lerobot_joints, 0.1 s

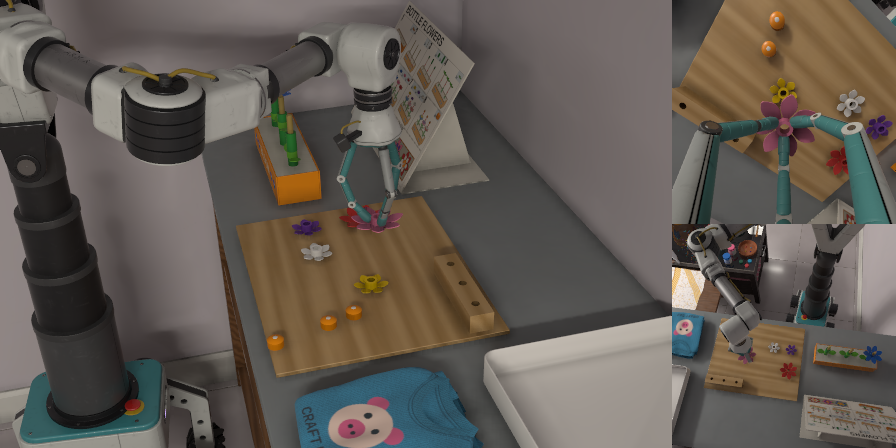R joints 79 50 -84 101 81 -88 -52, 598 -265 936, 1 0 -100, -23 97 0, 16, tips 0 -14 199, 13 8 199, -13 7 199. Torso joints 409. Base. Camera 402 -1555 1709, 8 85 -52, 99 -13 -5
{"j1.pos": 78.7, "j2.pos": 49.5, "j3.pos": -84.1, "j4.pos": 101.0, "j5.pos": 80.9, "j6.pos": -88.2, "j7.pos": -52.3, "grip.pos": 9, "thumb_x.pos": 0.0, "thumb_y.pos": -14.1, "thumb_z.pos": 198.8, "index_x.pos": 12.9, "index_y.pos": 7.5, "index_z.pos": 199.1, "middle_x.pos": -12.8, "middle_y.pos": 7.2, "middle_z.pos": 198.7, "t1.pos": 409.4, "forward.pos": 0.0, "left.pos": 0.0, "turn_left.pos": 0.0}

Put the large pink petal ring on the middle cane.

{"j1.pos": 80.0, "j2.pos": 45.0, "j3.pos": -83.2, "j4.pos": 106.0, "j5.pos": 82.1, "j6.pos": -91.6, "j7.pos": -44.8, "grip.pos": 1, "thumb_x.pos": 0.0, "thumb_y.pos": -7.2, "thumb_z.pos": 196.8, "index_x.pos": 1.7, "index_y.pos": 0.7, "index_z.pos": 195.1, "middle_x.pos": -3.1, "middle_y.pos": 2.8, "middle_z.pos": 195.6, "t1.pos": 409.4, "forward.pos": 0.0, "left.pos": -0.2, "turn_left.pos": 0.0}
